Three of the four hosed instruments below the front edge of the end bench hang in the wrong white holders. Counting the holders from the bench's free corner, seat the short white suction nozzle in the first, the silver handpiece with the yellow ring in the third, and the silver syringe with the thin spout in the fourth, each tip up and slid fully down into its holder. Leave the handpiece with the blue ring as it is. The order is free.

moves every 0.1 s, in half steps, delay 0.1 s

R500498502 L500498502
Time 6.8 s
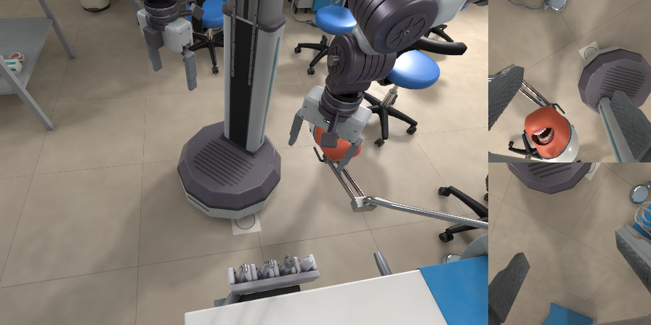C555 R463606385500600500582500443104e410507389 L544613335500600500418500557104e597523352

R500494502 L500492502
R500480504e500482500 L498478502e498482498
R499462504e500464500 L499460504e498464498
R499446504e500448500 L499446504e498450498
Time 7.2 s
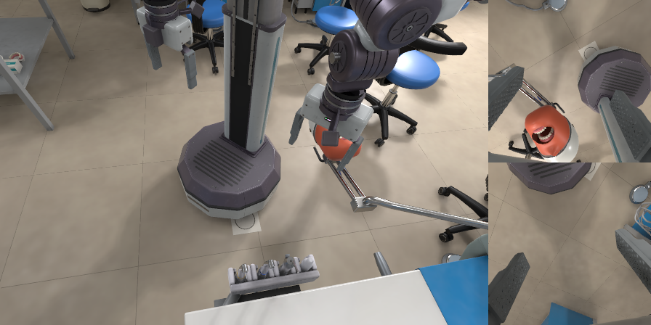C555 R463604385500600500582500443104e410506389 L544610335500600500418500557104e597522352

R499440504e500444502 L500440504e500450500
R500446504e500450500 L500446504e500452500
R500452502e500454500 L500450502e500452498
R500458502e502460498 L500456504e498452496
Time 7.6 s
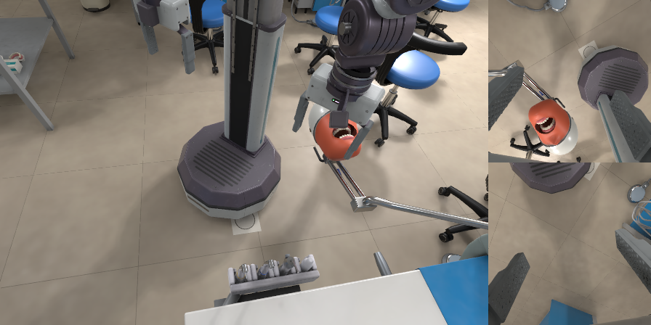C555 R462593385500600500582500443104e410496389 L544600335500600500418500557104e597513352

R500468502e501468496 L498468502e495454495
L499484504
hold
hold
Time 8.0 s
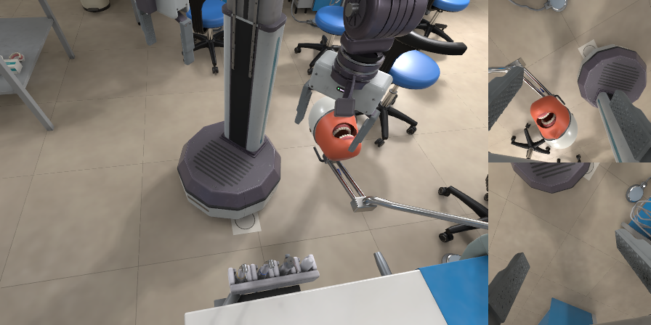C555 R463589385500600500582500443104e410490389 L544595335500600500418500557104e597505352

hold
hold
R498500498500504496460 L494506497496496500460
R499504492501508492460 L484518488490492501460
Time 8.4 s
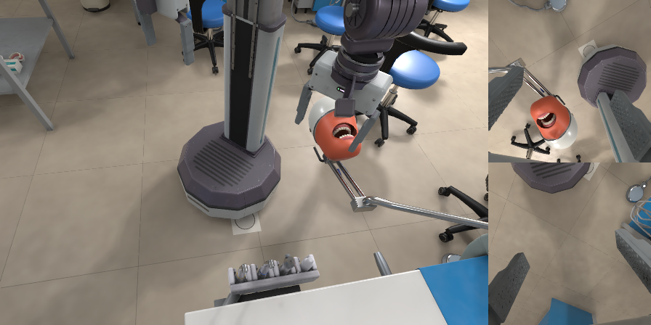C555 R463589385500600500582500443104e410490389 L544595335500600500418500557104e597505352

R500510480502516484460 L471534477484486504460
R502516471501522478500e469520514 L462546466478482505460e470504467
R502518466501528474500e439544528 L455554461474480505460e461512465
R503518463500530470460 L450560458472478505460e452522456
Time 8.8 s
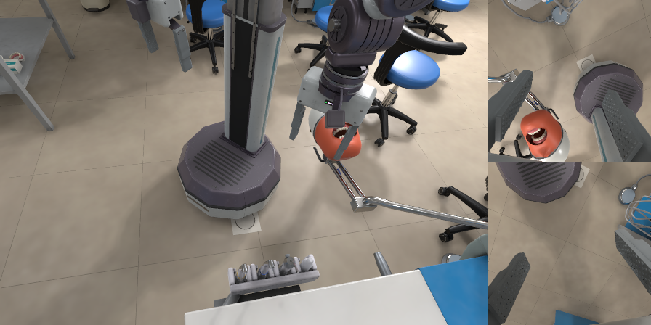C555 R463591381510599501575493434099e404493391 L539602330499599490413504549078e593504348

R501518462502530468460 L450562458473476507460e450528456
R501516458502530469500 L450556458473476507500e449536460
R503518459502530469500 L453556460473476507500
R505516459500530470500 L455556459473478507500
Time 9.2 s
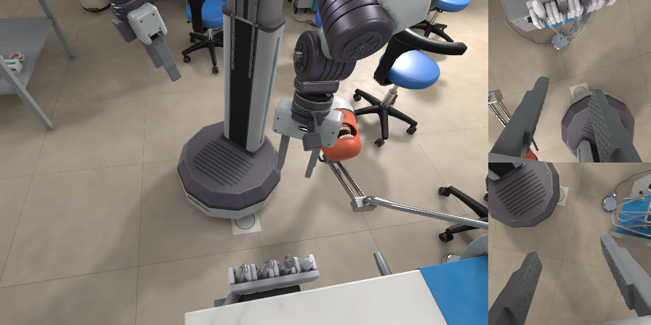C555 R463595373530595499557481420065e392503398 L530614321498596473406508535042e584509339

R503516459500530470500 L456556457471478508500
R501516458500530470500 L454556457471476508500
R501516458502530469500 L455554459473476507500e431564478
R501516458502530469500 L453554460472478505500e431570482
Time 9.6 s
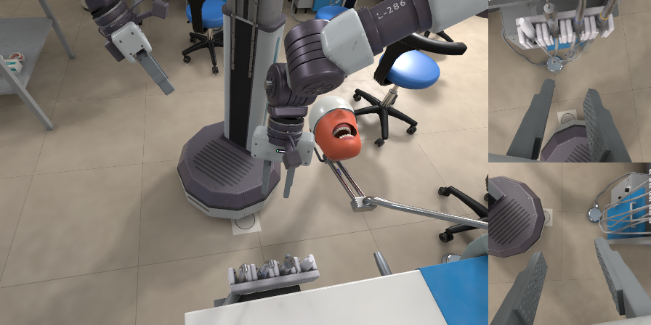C555 R464598364547588492536472411056e384514404 L521625313499590456402508518034e572518333

R501514456502530469500 L455556459472478505500e437580494
R501516456502530469500 L454554457470478506500e442586503
R499514456500530470500 L457552459473476507500e449588514
R499514456500530470500 L457552459473476507500e450586520
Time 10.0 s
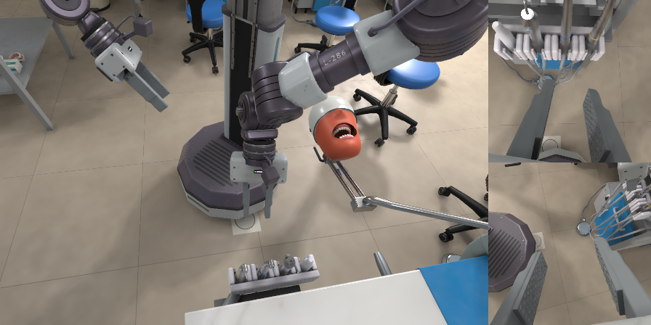C555 R464601355561577483513470406056e381524410 L513636305504581441400507503034e560532331

R497512458501530472500 L457552461473478507500e446582523
R497512462501528474500 L461548465474480505500e444574523
R498510470502522480500 L468538472478484505500e450560522
R498506480500516486500 L477526479484488504500e462544519
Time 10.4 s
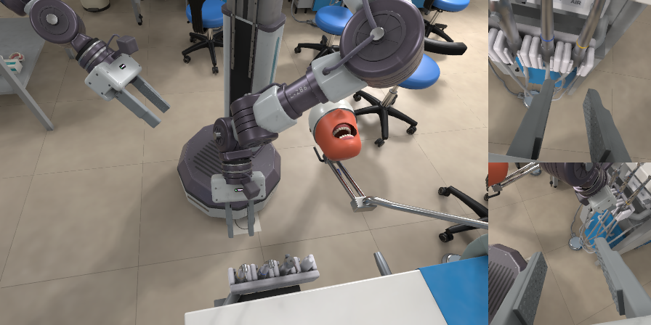C555 R464604347570566472489471405056e380535416 L505646297511571430401502487034e551548335

R499500490499508492500 L489510489490494501500e479524511
L496502497
hold
hold
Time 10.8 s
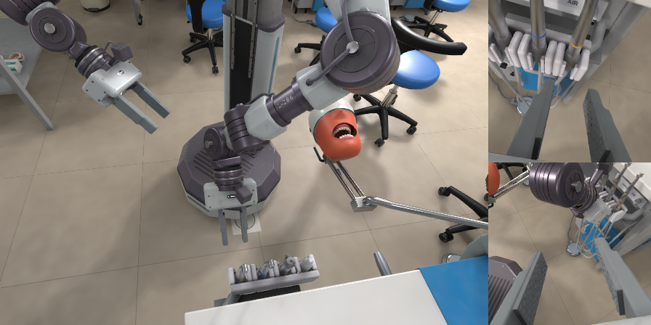C555 R463605345572562468483471406056e380539418 L503649295513567427401500483034e546554338

hold
hold
hold
R500496504 L498496502
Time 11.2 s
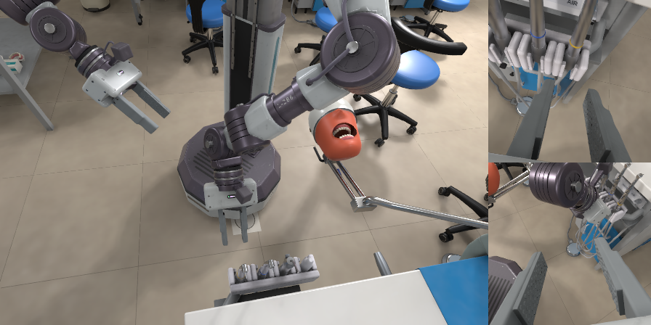C555 R463605345572562468483471406056e380538418 L503649295513567427401500483034e546554338

hold
R500496504
hold
hold
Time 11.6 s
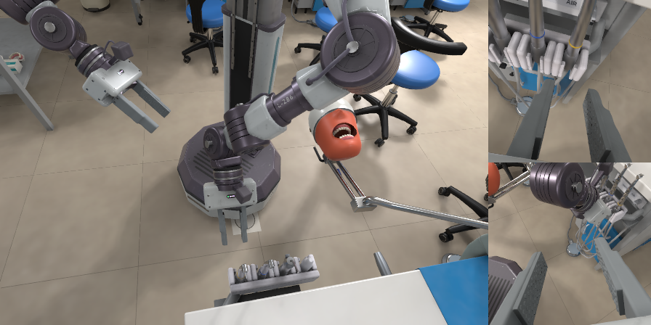C555 R464605345572562468483471406056e380538418 L503649295513567427401500483034e546554338

L505496489
L507496473
L510496452
L511498442
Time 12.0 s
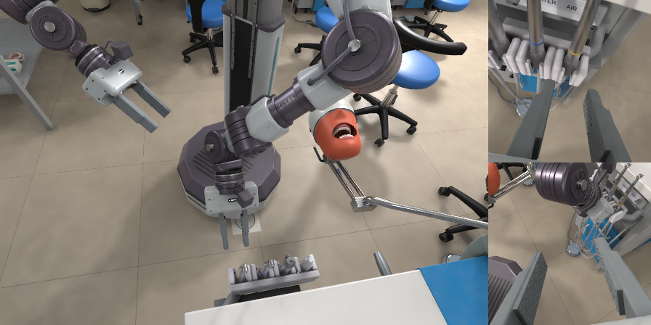C555 R464604345572562468483471406056e380538418 L504649292513567427401500483034e546553337

L513496440
L511496446
L508496455
L505496463
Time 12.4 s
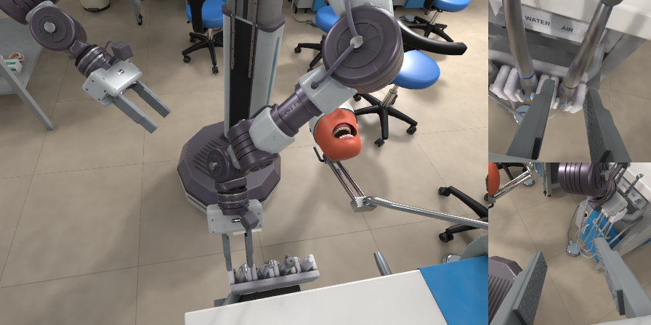C555 R464605345572562468483471406056e380538418 L506649281513567427401500483034e546551336

L503496477
L501498492
hold
hold
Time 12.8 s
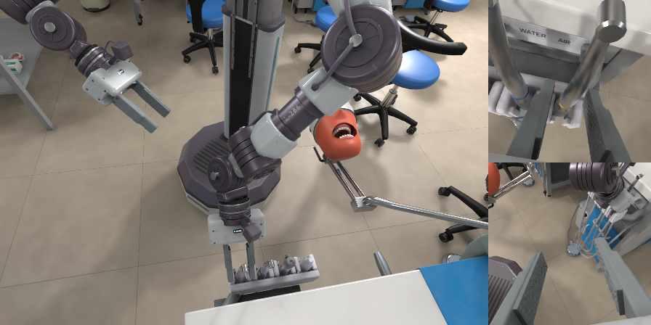C555 R464605345572562468483471406056e380538418 L507649276513567427401500483034e545551336

hold
L500496502500500500466
hold
hold
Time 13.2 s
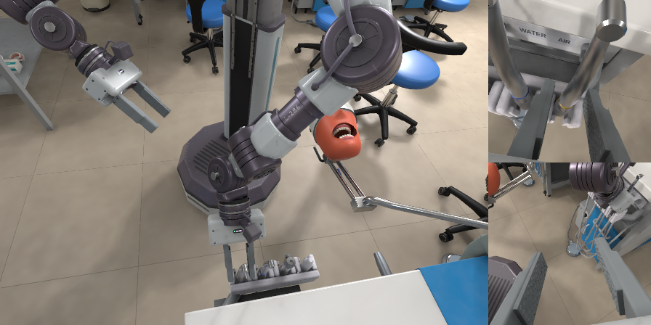C555 R464605345572562468483471406056e380538418 L507649276513567427401500483031e545551336

hold
hold
hold
hold
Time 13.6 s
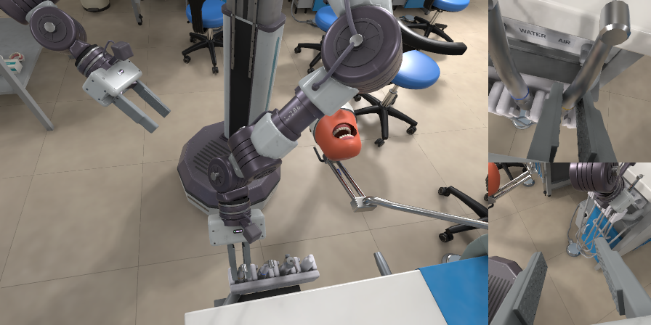C555 R464605345572562468483471406056e380538418 L507649276513567427401500483016e545551336

hold
hold
L499498504
hold
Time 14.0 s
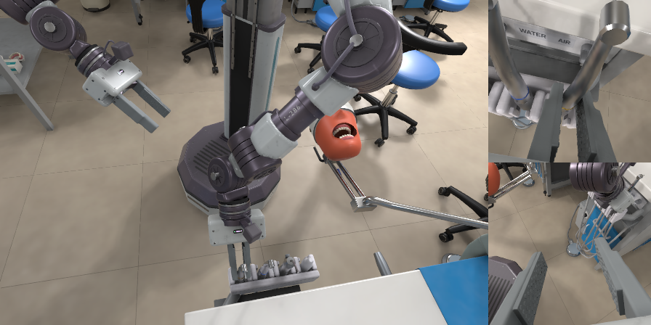C555 R464605345572562468483471406056e380538418 L507649276513567427401500483016e545551336

hold
hold
R498500496501504496500 L500482502e499490494
R499502490501508492500 L500464502e511480491
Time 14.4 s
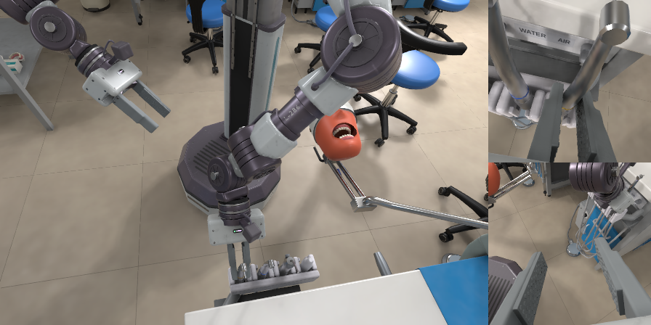C555 R464605345572562468483471406056e380538418 L507649277513567427401500483016e545551336

R497506478502516484500 L500442500e523470487
R498510470501522478500 L500436504e527472491
R495512460501526474500 L499442510
R495512458501528472500 L498458520
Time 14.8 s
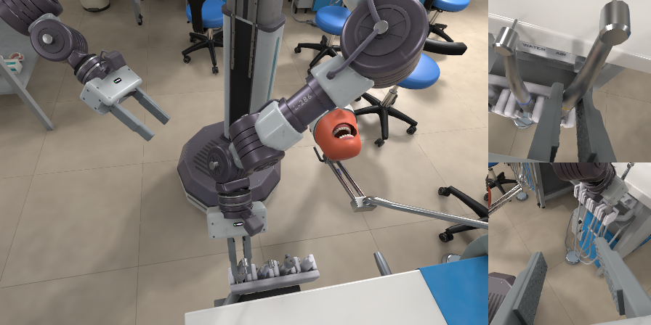C555 R463606340574555461470476408056e381543420 L507639277512567427401500483016e549546334

R492512455502530469500 L493476543
R492514455502530469500 L486484564
R490514455502530471500 L471480576500508500500
R491512457502530471500 L457470574498518500500
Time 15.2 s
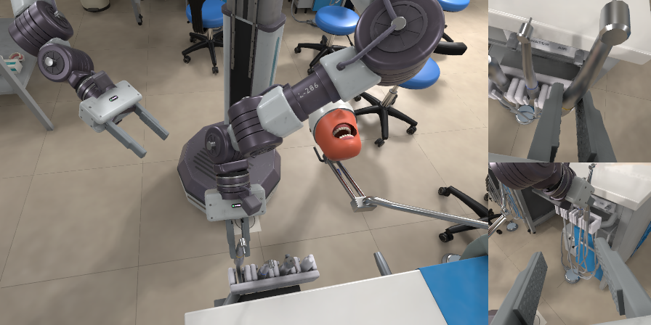C555 R462609331575541448450485415056e385553423 L505635285512567427401500484016e553545334

R491510459501530472500 L443456560498530500500e494470483
R491512463501528474500 L433448547500538500500e484450472
R492510471502522480500 L428442537500542500500
R493506479500516486500 L426444537500544500500
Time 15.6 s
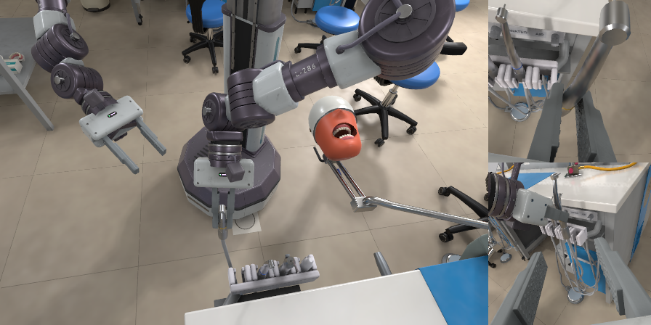C555 R460612323571529435433496426056e392562425 L494627296497567426400500503016e553541332

L426442537500544500500
L428442537500544500500
L428442539500544500500e485444480
R500498504500500500500 L431442541500544500500e501462490
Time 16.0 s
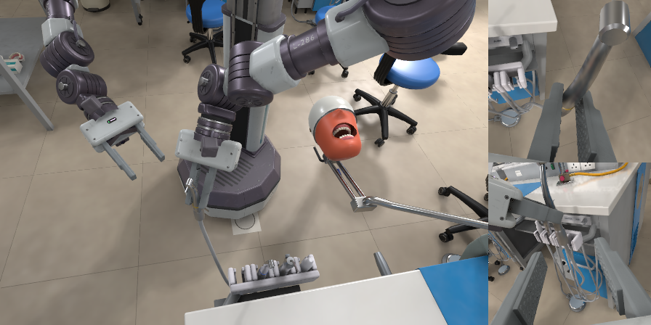C555 R460612321568526432430500429056e395565426 L481616302477567429405500531016e549529327

L429442541500544500500e514480498
L431442541500542502500e510476497
L429448543500538502500
L430456549500534500500
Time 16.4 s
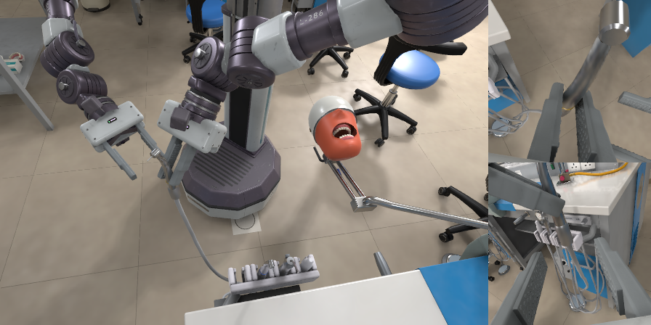C555 R460612321568526432430500429056e395565426 L467606310458567439417500556016e550523325

L434472555500522500500
L440484554e436502490
L454494548e433508492
L462496537e439510495
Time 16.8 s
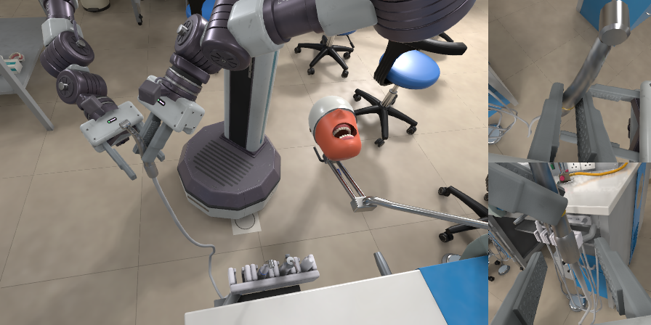C555 R460612321568526432429500429056e395565426 L455601319450567445425500567016e543521324

L481500523500500500500
hold
hold
hold
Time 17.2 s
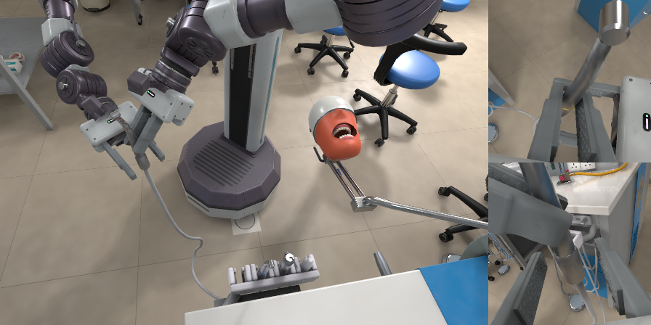C555 R460612321569526432430500429056e395565426 L452601322450567445425500567016e535522323

hold
hold
L499498504
hold
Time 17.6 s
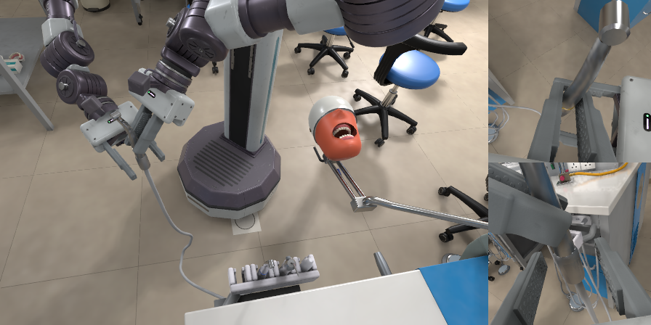C555 R460612321568526432430500429056e395565426 L452601322450567445425500567016e536522323

hold
hold
hold
R500498502500500500460
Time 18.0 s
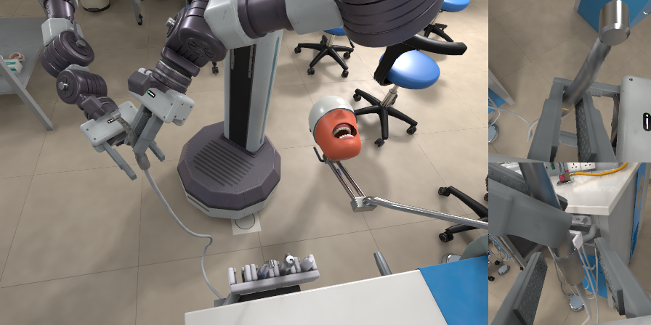C555 R460612321568526432430500429056e395565426 L452601323450567445425500567016e535522323

R500498502500500500460
R500498502500500500460
R500498504500500500460
R500498504500500500461
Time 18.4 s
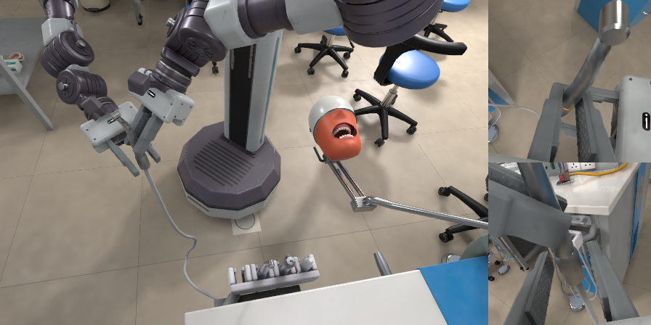C555 R460612321568526432430500429034e395565426 L452601323450567445425500567016e535522323

hold
hold
hold
hold
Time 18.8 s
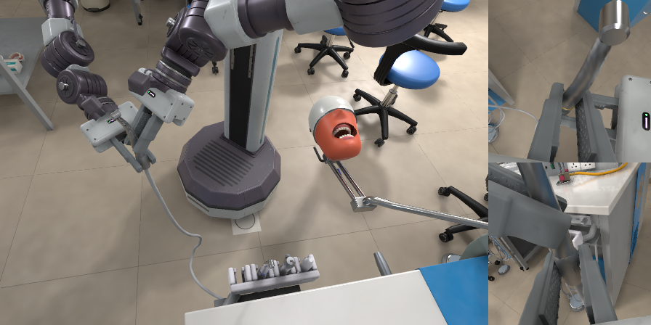C555 R460612321568526432429500429020e395565426 L452602323450567445425500567016e535522323

hold
hold
hold
hold
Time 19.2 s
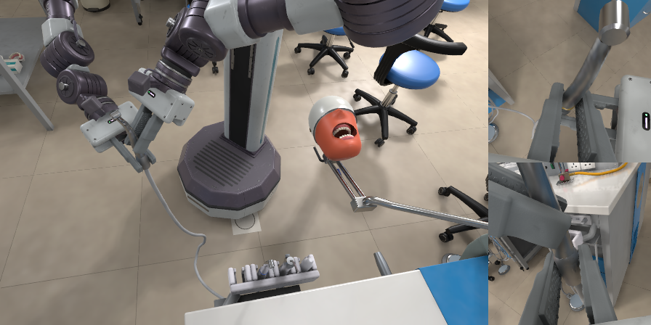C555 R460612321568526432429500429020e395565426 L452602323450567445425500567016e535522323

hold
hold
hold
hold
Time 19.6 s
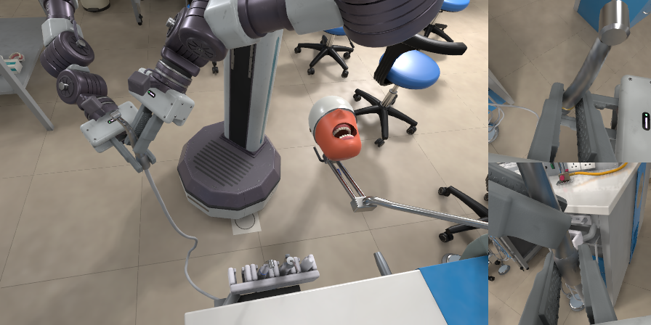C555 R460612321568526432429500429020e395565426 L452602323450567445425500567016e535522323

L500498502498500500517
hold
hold
R498496502
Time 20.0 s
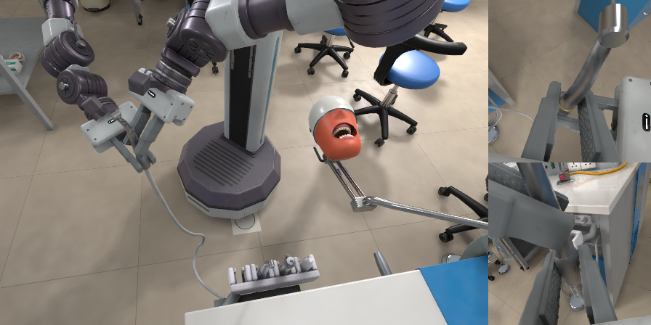C555 R460613321568526432430500429020e395565426 L452601322450567444425500567025e536522323

hold
hold
hold
hold
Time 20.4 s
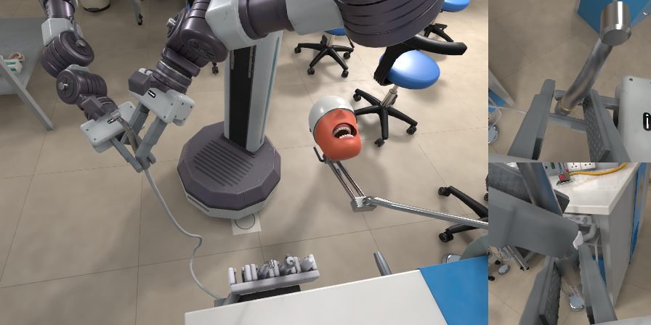C555 R460613321568526432430500429020e395565426 L452601322450567444425500567033e536522323

L499498504
Le517524506
Le536550516
Le547566522
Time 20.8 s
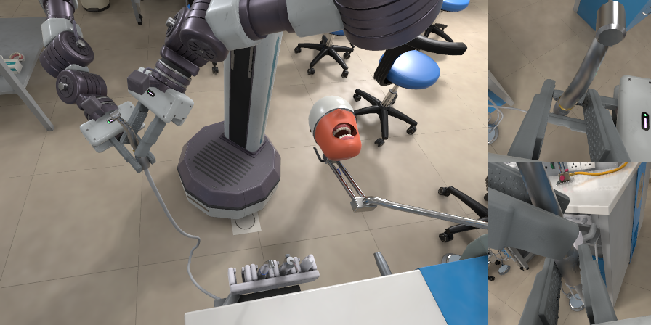C555 R460612321568526432430500429020e395565426 L451601323450567445425500567033e536523323

Le546568527
Le540566531
Le536564534
Le533564536
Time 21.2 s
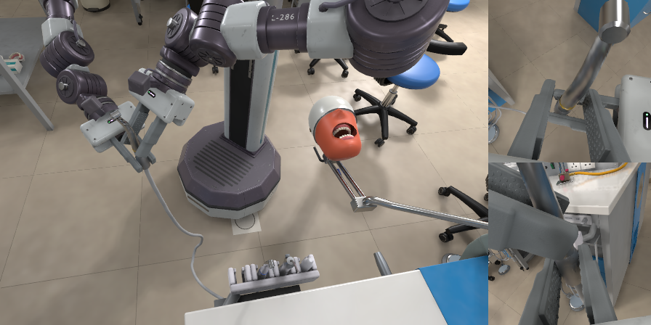C555 R460612321568526432430500429020e395565426 L452602323451567445425500567033e545536328

Le529564539
Le525562541
Le522562544
L499496504e518562546
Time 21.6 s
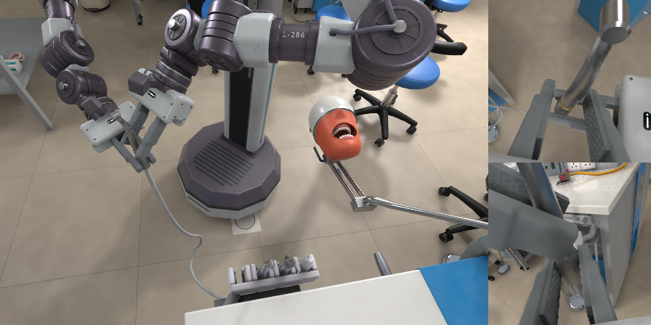C555 R460612321568526432430500429020e395565426 L452602323451567445425500567033e551548335

Le514564551
Le511564555
Le505564560
Le502562562
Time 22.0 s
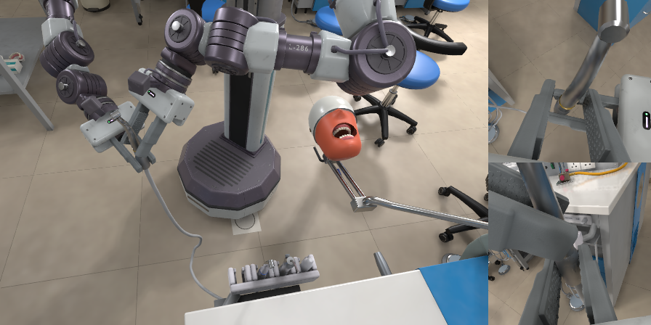C555 R460612321568526432430500429020e395565426 L452602323450567445425500567033e554560345

Le496562565
Le492560567
L498496502e487560572
Le481556575
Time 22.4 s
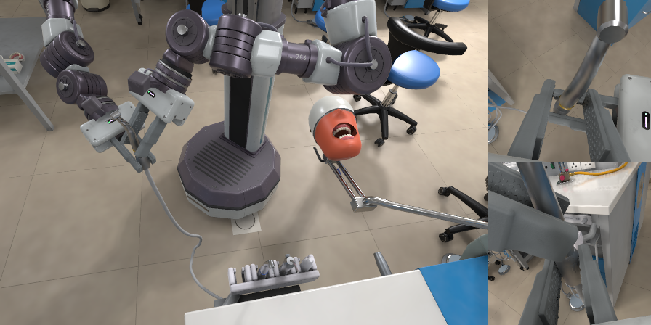C555 R460612321568526432430500429020e395565426 L452602323450567445426500567033e555572357

Le475552578
Le471548576
Le465544577
Le461540575
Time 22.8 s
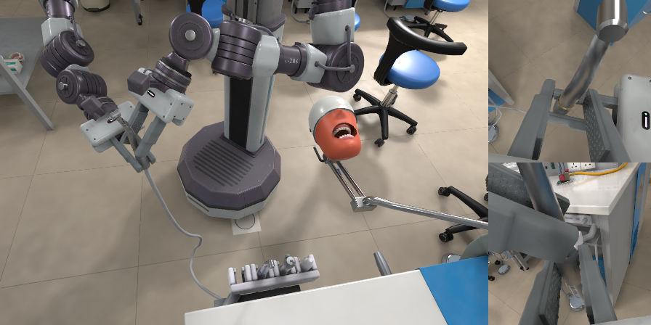C555 R460612321568526432430500429020e395565426 L452602323450567445426500567033e551582372

Le457536576
Le455530572
L509496509
L521496522
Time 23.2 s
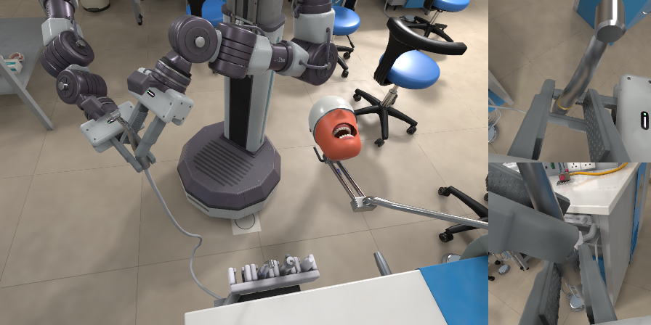C555 R460612321568526432430500429020e395565426 L451602323450567445426500567033e543590388

L541500535
L557504549500498500500
L571514539500492500500e567490538
L583528516500484500500e555492550
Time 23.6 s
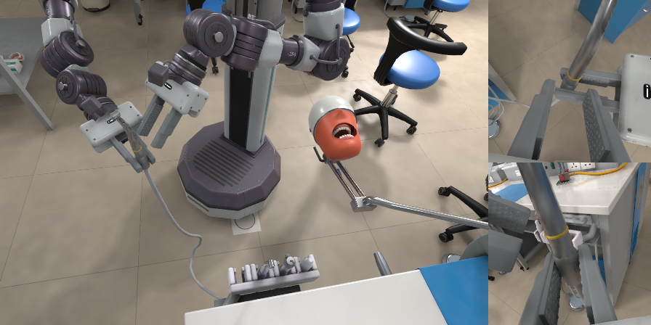C555 R460612321569526432430500429020e395565426 L459602330451567445425500566033e551589392

L593546484498474498500e546490547
L598556462498468498500e545488535
L602562449498466498500e543486525
L606566446500464500500e541486521
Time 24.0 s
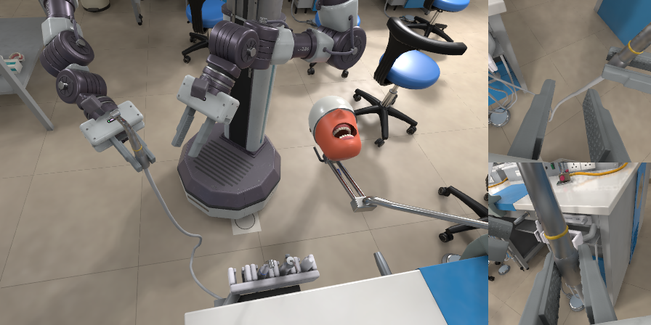C555 R460612321568526432430500429020e396565426 L476611327460567437415500553033e561587401

L606564448500464500500e534488518
L605562453500466500500
L605562453498466500500
L605562453498466500500
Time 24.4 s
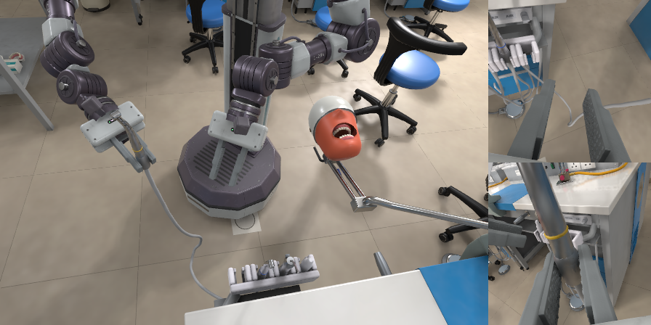C555 R460612321568526432430500429020e395565426 L496623317475567430406500533033e569584404

L605562455500464500500
L605562455500466498500
L603562457500466498500
L605562455500466498500
